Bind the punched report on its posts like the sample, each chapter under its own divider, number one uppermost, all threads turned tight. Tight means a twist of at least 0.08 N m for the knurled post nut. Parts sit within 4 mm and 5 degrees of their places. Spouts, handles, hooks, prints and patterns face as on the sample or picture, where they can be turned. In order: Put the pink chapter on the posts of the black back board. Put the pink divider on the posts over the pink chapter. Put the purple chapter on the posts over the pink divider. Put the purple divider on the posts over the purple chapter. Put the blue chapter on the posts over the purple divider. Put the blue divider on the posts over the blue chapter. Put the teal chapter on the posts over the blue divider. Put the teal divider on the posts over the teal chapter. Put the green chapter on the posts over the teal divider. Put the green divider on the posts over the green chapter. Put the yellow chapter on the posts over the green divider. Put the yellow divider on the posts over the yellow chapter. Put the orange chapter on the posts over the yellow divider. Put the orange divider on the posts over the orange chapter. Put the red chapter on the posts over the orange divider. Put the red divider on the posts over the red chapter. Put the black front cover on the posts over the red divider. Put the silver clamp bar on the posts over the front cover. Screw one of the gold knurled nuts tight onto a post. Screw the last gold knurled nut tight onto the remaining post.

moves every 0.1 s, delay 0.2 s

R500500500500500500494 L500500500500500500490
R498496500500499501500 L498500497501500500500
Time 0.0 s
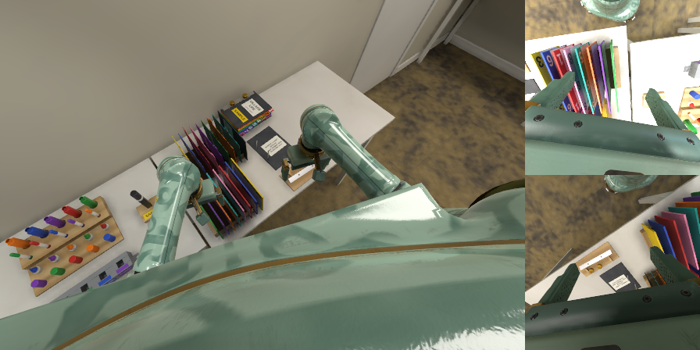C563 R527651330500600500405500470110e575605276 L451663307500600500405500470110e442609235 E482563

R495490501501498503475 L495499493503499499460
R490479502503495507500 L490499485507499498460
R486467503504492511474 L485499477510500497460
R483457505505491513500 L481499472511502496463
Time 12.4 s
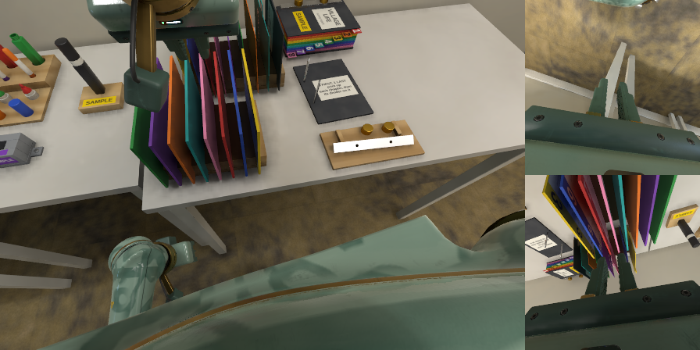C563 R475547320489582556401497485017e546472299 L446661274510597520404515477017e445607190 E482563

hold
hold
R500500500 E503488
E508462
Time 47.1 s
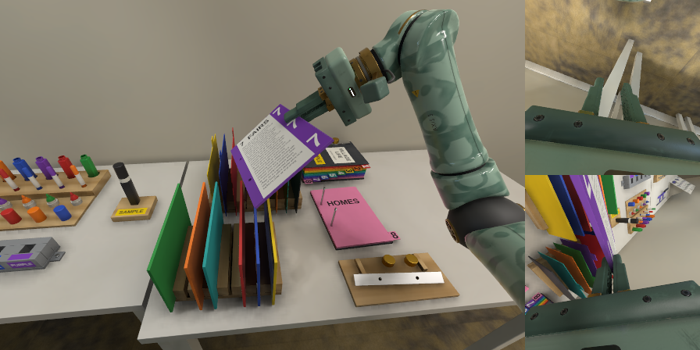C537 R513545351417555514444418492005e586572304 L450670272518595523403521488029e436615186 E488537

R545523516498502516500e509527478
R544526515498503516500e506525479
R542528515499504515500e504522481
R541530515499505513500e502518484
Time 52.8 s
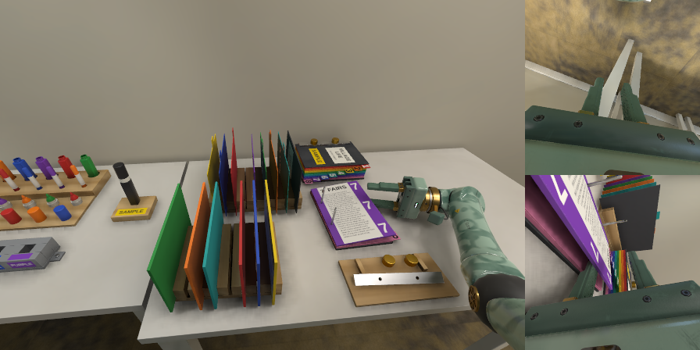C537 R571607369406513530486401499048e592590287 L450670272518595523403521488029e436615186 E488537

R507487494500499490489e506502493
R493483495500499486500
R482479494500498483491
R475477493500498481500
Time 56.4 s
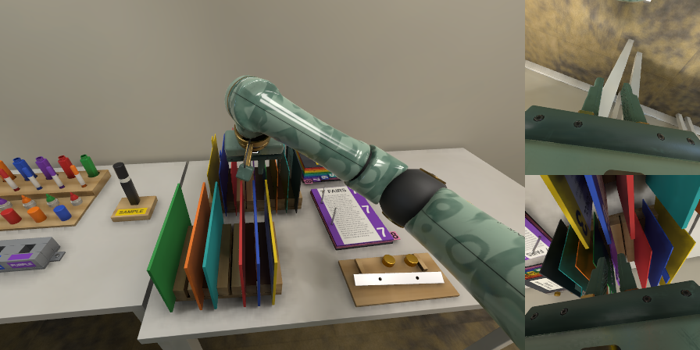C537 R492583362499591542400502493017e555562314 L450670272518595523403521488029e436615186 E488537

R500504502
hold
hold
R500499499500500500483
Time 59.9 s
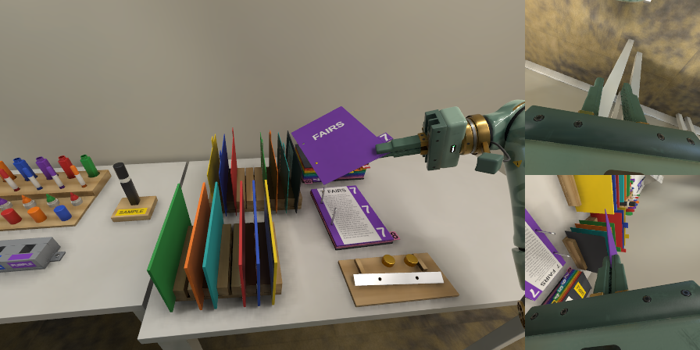C537 R558563348409532525464408485001e602592276 L450670272518595523403521488029e436615187 E488537

R528545492495503511500e493519476
R525545493494504510500e493516479
R519542494494503507500e494513484
R513535495496503505500
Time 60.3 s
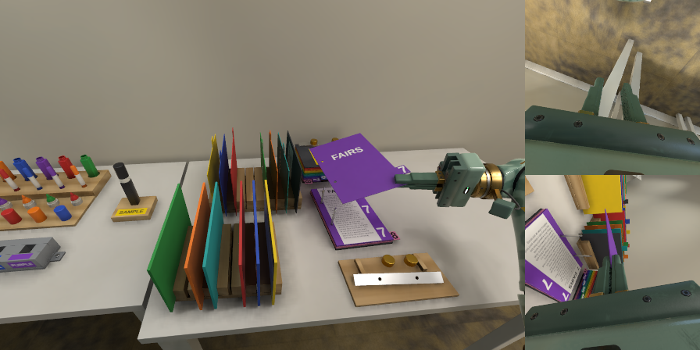C537 R571581345405517528480402492001e600600266 L450671272518595523403521488029e436615187 E488537

R508523496
R504514497499501501500
R502506499
hold
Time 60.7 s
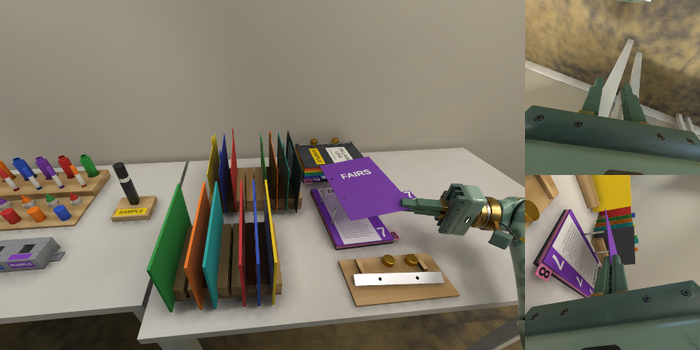C537 R576593343406512531487401497001e598603262 L450670272518595523403521488029e436615186 E488537

hold
hold
R496500499
R492500498
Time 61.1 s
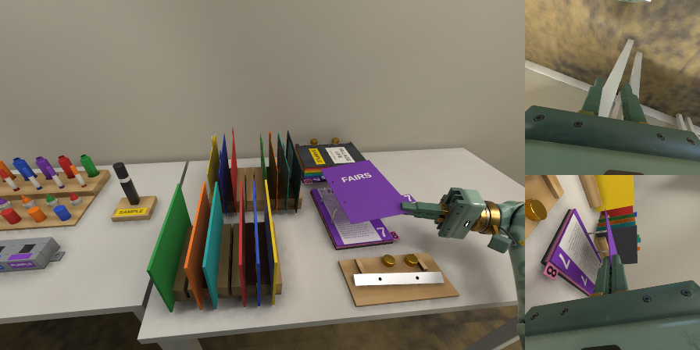C537 R576594343406512531487401498001e598603262 L450670272518595523403521488029e436615186 E488537

R489501497
R490502497
R492503498
R495503499
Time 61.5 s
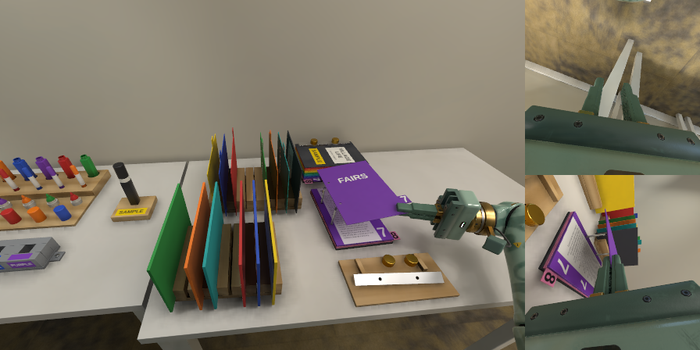C537 R573594342406512531487401498001e596604261 L450670272518595523403521488029e436615186 E488537

R498504499
R499504499500499500500
R500505499
R500505500
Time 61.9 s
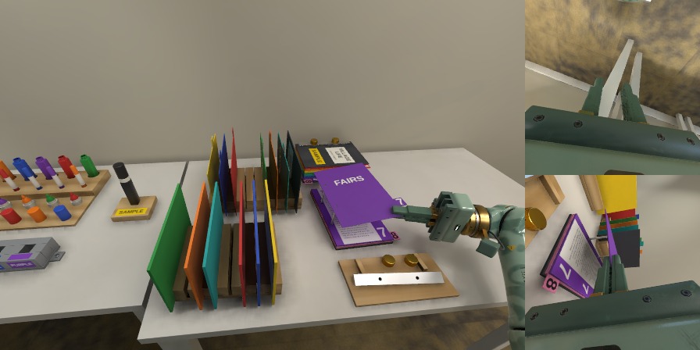C537 R571596342405512530486401498001e595605260 L450670272518595523403521488029e436615186 E488537

R500506500
R500506500e494503501
R500505499e495502501
hold
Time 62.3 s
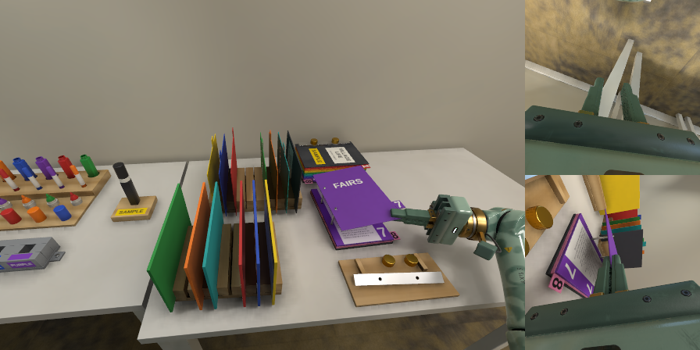C537 R572599342405512530486401498001e595606260 L450670272518595523403521488029e436615186 E488537

hold
hold
R499502500498500498500
R499505501497500497510
R499506501496500496509
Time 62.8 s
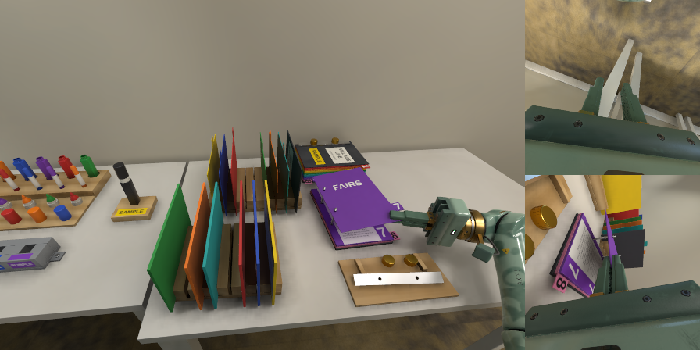C537 R572600342405513530486401498001e594606260 L450671272518595523403521488029e436615187 E488537

R499506501497500496529
R500504500498500497500
R500502499499500499540
R500500499500500500526
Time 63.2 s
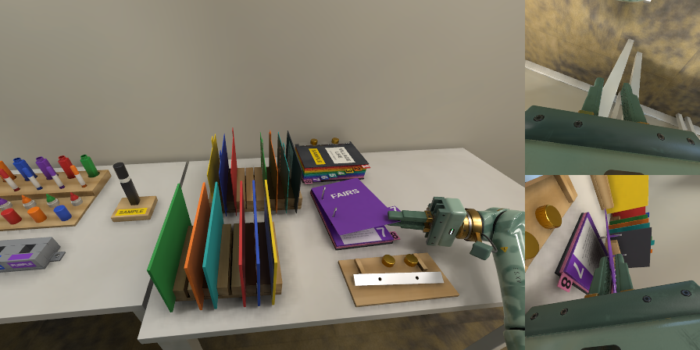C537 R571602342406519529481402503030e595605261 L450671272518595523403521488029e436615187 E488537

hold
hold
R501499500500500500514
R506499498
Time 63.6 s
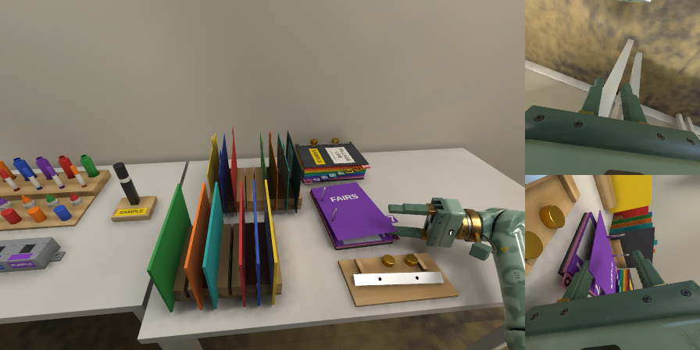C537 R571603342406520529481402503061e595605260 L450671272518595523403521488029e436615187 E488537

R513499496
R520499494
R524498492500500500497
R522497491499499498500
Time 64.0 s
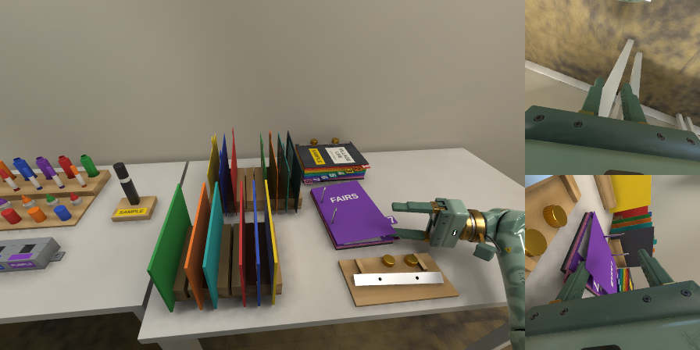C537 R575602341406520529481402503075e598604259 L450671272518595523403521488029e436615187 E488537

R516493492498499495482e514490497
R502487494498498489500e512491499
R488482495497496485483e512490501
R475479497497495483500
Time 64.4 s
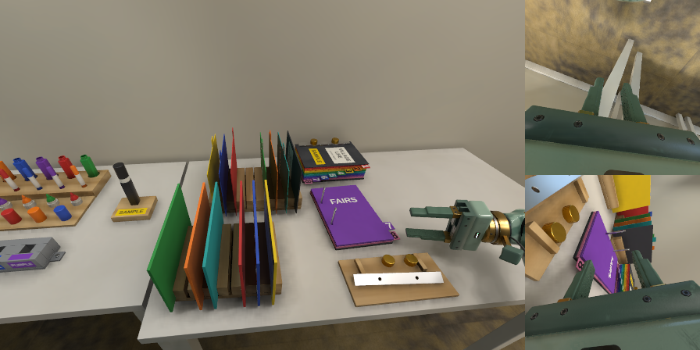C537 R583601338407525528476403505056e604600258 L450671272518595523403521488029e436615187 E488537

R468477498497495482484
R463477498498495481500
R460478498500495481494e509483519
R457478498501495481500e505482525
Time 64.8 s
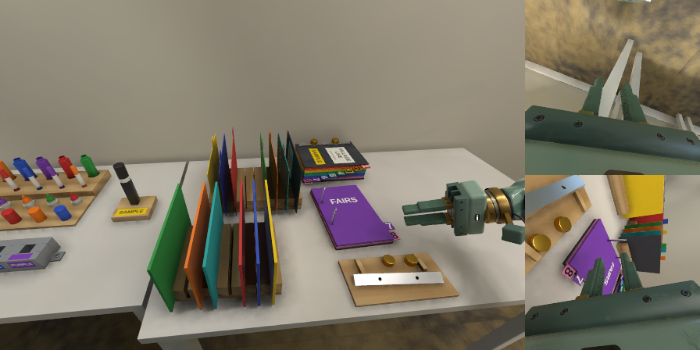C537 R572592337415548520452413507023e610594261 L450671272518596523403521488029e436615187 E488537

R455479499502496482500e503478530
R453480499503496482500e501474534
R452481498504496482500e495472540
R451482497505496482500e487473543
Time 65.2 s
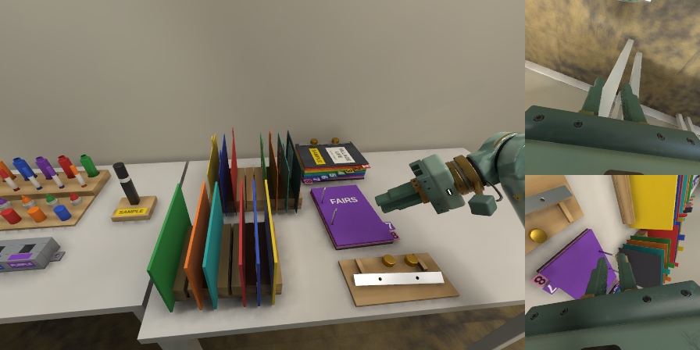C537 R554583336430570516430429502017e611584273 L450670272518596523403521488029e436615186 E488537

R449483497506497482500e479473546
R448485496507498482500e470474548
R448487495508499482500e463473547
R449490494508499483500e458471544
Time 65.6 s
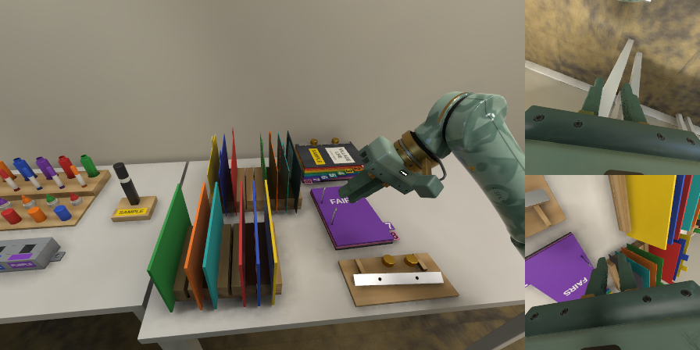C537 R533577335450585518413451494017e603573292 L450671272518596523403521488029e436615187 E488537

R450492493509500483500e454468540
R451496491509502483500e450467535
R453499490510503484500
R458502489509504486500e453459522
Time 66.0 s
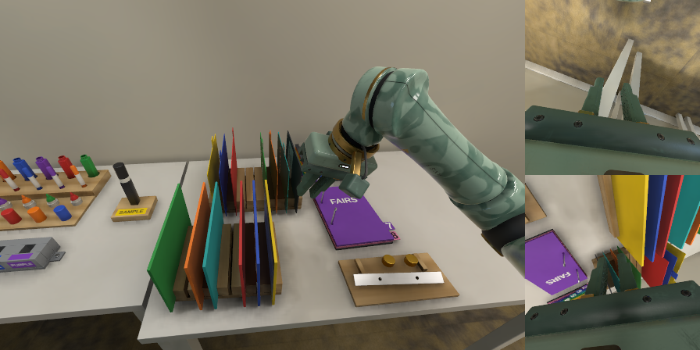C537 R513573333473592529404475490017e585560309 L450670272518596523403521488029e436615186 E488537

R464503489508504488500e458457516
R475503491505503492500e468466509
R485503493503502495500e480480504
R494502497e491491501
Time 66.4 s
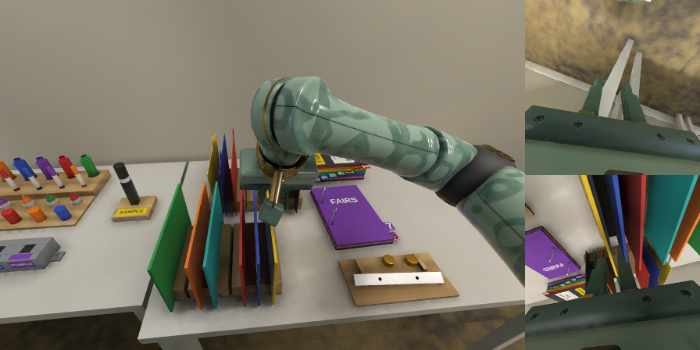C537 R496575329494591541400497494017e567544316 L450670272518596523403521488029e436615186 E488537

R498500499
hold
hold
R500504501500499500500
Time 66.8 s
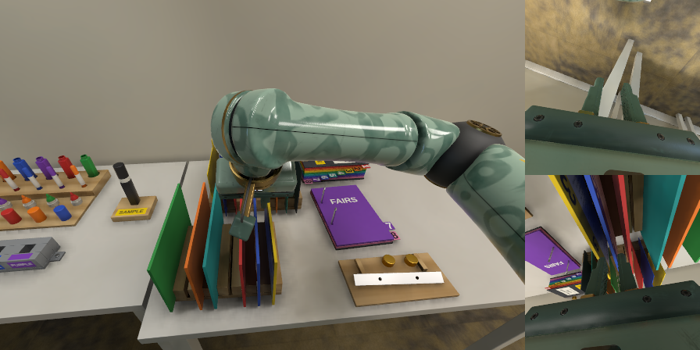C537 R494575328498591542400500495017e565541316 L450670272518595523403521488029e436615187 E488537

R499509504
R499514506
R499516507
R500516507
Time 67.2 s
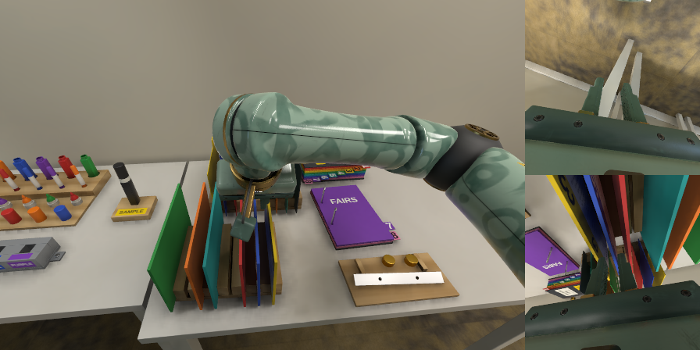C537 R493578329497591542400500494017e565545316 L450670272518595523403521488029e436615187 E488537

R500514506
R500510505
R500506503e499510499
R500503501
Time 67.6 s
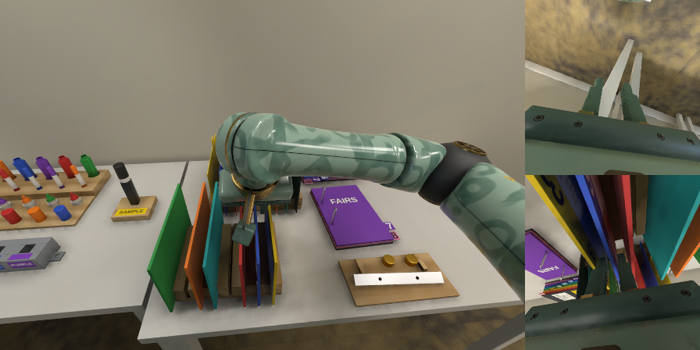C537 R493584332497591542400500494017e565551315 L450670272518595523403521488029e436615186 E488537

hold
hold
R500499500500500500483
hold
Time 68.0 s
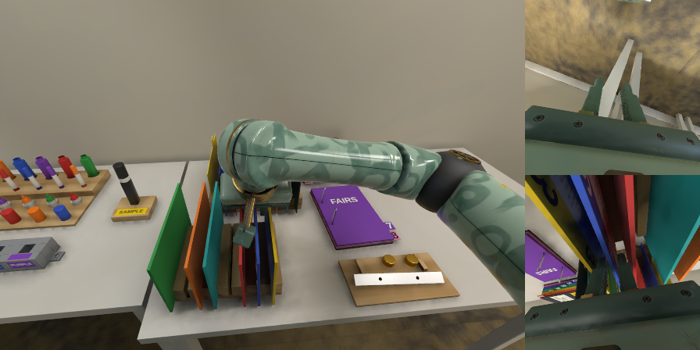C537 R493585332497591542400500494017e565552315 L450670272518595523403521488029e436615186 E488537

hold
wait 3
R500496499
R500491499
R500482499
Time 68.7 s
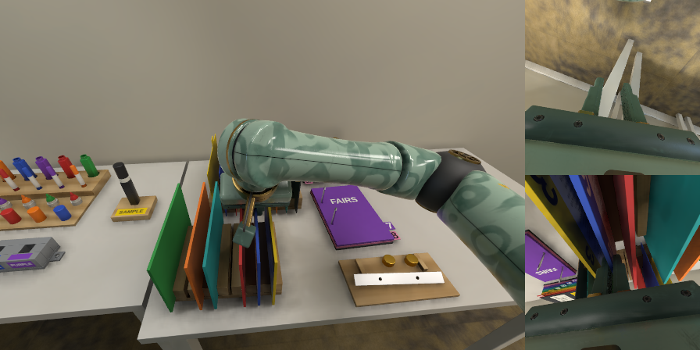C537 R493585332497591542400500494005e565552315 L450670272518595523403521488029e436615186 E488537

R500473500
R501462503500500501500e501473501
R504456505500499503500e505475500
R508453510500498507500e513482498
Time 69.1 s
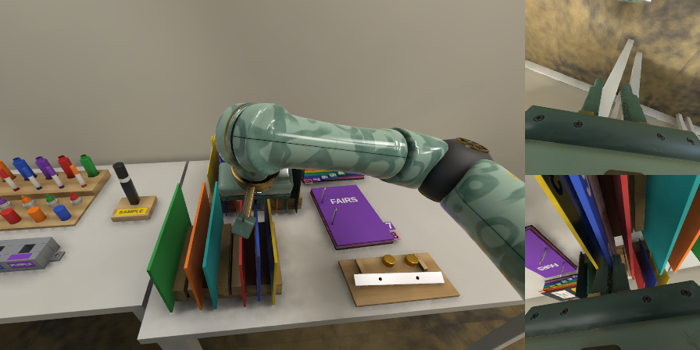C537 R493577332497591542400500494005e565543316 L450670272518595523403521488029e436615186 E488537

R511455516500497511500e520492497
R515457520500497515500e526503495
R519463522499496517500e525514495
R523467524499495518500
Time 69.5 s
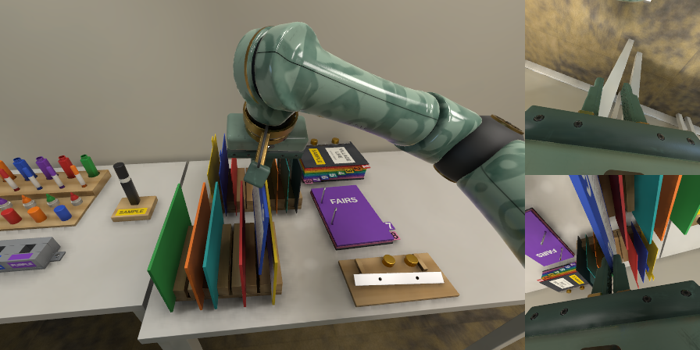C537 R497558338485590541401488491005e572539315 L450671272518595523403521488029e436615187 E488537

R526472525498495518500
R530477525498496518500
R533484524498496518500
R535492523497495519500e521530487
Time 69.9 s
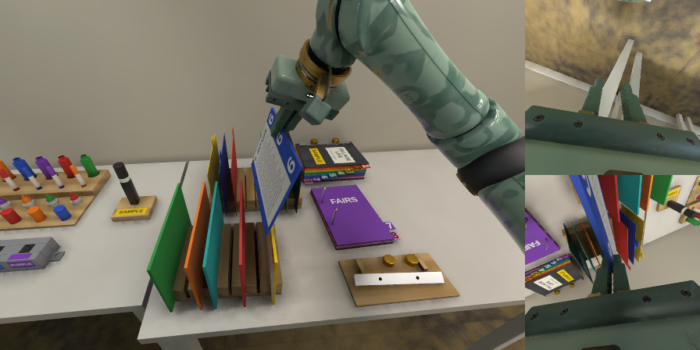C537 R506545347459584537409462485005e583547311 L450670272518595523403521488029e436615186 E488537

R536497522497495519500e517530487
R537504520497496518500e516529485
R537509518496497518500e515527485
R537514516496497518500e513528484
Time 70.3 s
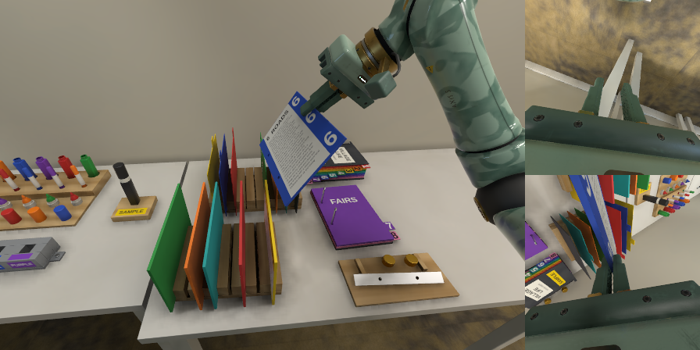C537 R523543358433568529426436481005e591559306 L450671272518595523403521488029e436615186 E488537

R537519515496497518500e510527484
R536522513496498518500e508526483
R535525512495499518500e506525484
R534529511495501518500e504525484
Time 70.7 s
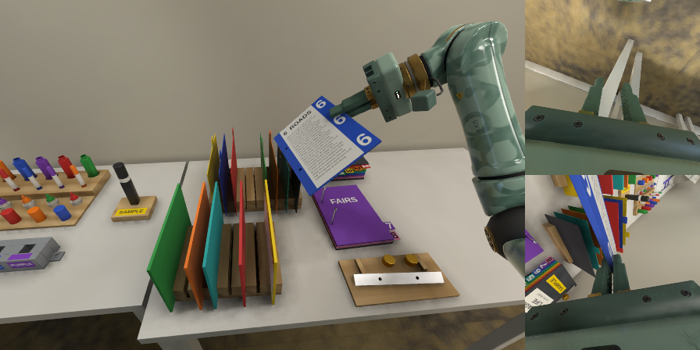C537 R537549364418552523443420482005e596571299 L450671272518595523403521488029e436615186 E488537

R534532510495502518500e502523485
R533534508495503518500e500522485
R533537507495504518500e499520486
R532539506494506516500e498519487
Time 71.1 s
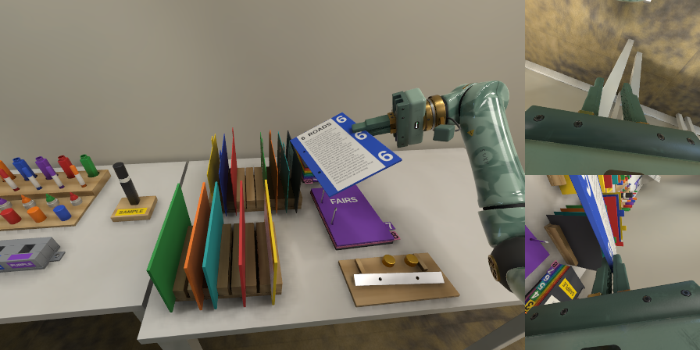C537 R552561368407530521467406488005e597580292 L450670272518595523403521488029e436615186 E488537

R530541505494506515500
R527543503495505511500
R525543502497504508500
R520538500498503504500
